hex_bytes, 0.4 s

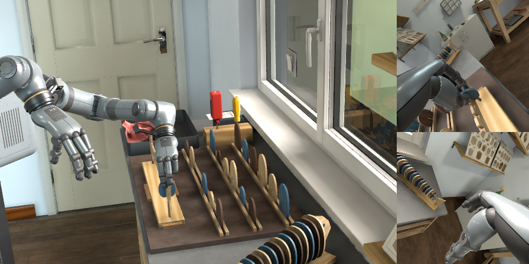R -303 519 1253, 0 100 0, 79 0 -61, 96, tips 17 -13 122, 29 106 123, 6 107 125, -18 107 121. L -141 786 1725, 4 99 -15, -12 16 98, 5, tips 17 -36 124, 24 -58 125, 6 -57 125, -14 -43 57. Base. Camera 1727, -2 34 94, 100 5 0

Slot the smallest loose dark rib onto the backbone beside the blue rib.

8008008008008008000008008008008008008008008008008008008007F98077B9800800800DE77FF82D8018037E67FF8007E17FF7FE808840800800800
